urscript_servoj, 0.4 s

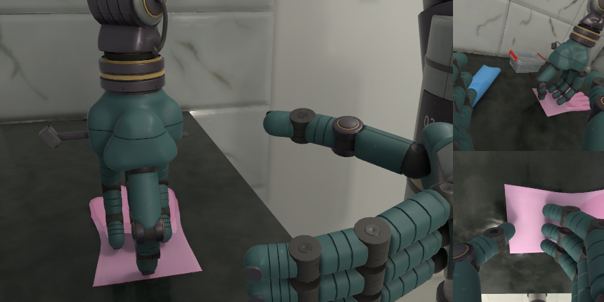R joints -11 67 7 83 141 -43 -43, 726 57 38, 0 0 -100, -1 -100 0, 47, tips 0 -39 232, 37 36 235, 0 36 235, -37 36 235. L joints 46 53 -5 133 -70 -84 85, 607 278 205, 90 -42 -7, -38 -87 32, 202, tips 0 120 232, 37 -117 234, 0 -117 234, -37 -117 234. Torso joints 238. Camera 788 677 412, -27 -90 -35, -96 29 1
servoj([-0.1926, 1.1704, 0.1179, 1.4413, 2.4527, -0.7479, -0.7579]) # right
rq_move(196) # right
set_thumb([0.000, -0.039, 0.232]) # right
set_index([0.037, 0.036, 0.235]) # right
set_middle([0.000, 0.036, 0.235]) # right
set_ring([-0.037, 0.036, 0.235]) # right
servoj([0.7941, 0.9336, -0.0841, 2.3209, -1.2247, -1.4611, 1.4840]) # left
rq_move(0) # left
set_thumb([0.000, 0.120, 0.232]) # left
set_index([0.037, -0.117, 0.234]) # left
set_middle([0.000, -0.117, 0.234]) # left
set_ring([-0.037, -0.117, 0.234]) # left
set_torso([0.238])

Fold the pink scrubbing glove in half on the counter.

servoj([-0.1912, 1.1837, 0.1147, 1.4380, 2.4457, -0.7371, -0.7516]) # right
rq_move(195) # right
set_index([0.037, 0.036, 0.234]) # right
set_middle([0.000, 0.036, 0.234]) # right
set_ring([-0.037, 0.036, 0.234]) # right
